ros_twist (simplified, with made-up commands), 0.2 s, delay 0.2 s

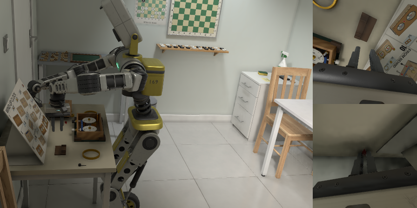R 651 -117 17, 52 31 -80, -52 86 0, 11. L 405 176 102, 0 0 -100, 99 17 0, 26. Base. Camera 330 1680 854, -24 -90 -37, -97 21 11

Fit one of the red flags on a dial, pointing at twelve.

right_twist: {linear: {x: -0.032, y: -0.018, z: 0.058}, angular: {x: 0.00, y: 0.00, z: 0.00}}
right_gripper: {position: 0.000}
left_twist: {linear: {x: 0.000, y: 0.000, z: 0.000}, angular: {x: 0.00, y: 0.00, z: 0.00}}
left_gripper: {position: 0.026}
cmd_vel: {linear: {x: 0.000, y: 0.000}, angular: {z: 0.00}}
